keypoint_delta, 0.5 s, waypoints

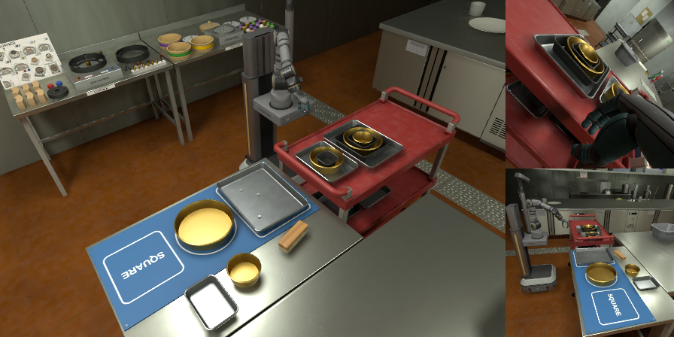R 217 1024 1610, 0 100 0, 59 0 -81, 24, tips 13 21 105, 18 57 105, 4 58 105. Base. Camera 1990, -3 66 75, 100 5 0

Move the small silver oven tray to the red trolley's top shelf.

R500632500502500496497500503t500499500i500500500m500500500
